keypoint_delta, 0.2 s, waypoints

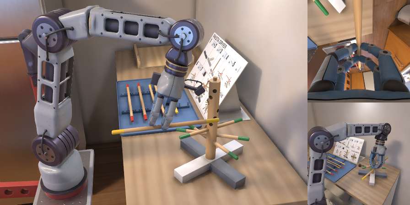R -5 465 736, -31 95 -9, -3 -10 -99, 4, tips 18 -9 145, 18 11 145, -18 6 145, -18 -4 145. Camera 722, -2 48 88, 100 4 0

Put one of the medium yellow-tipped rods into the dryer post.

R511495462510500533498504544t500522487i501468481m500467478r500533477
